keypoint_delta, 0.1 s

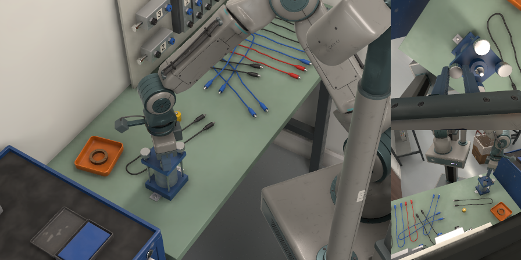R -129 1193 992, 0 100 0, -23 0 97, 23. Base. Camera 1336, -4 74 67, 100 5 0

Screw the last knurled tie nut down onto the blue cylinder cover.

R500500500486500522517500476 B500500500
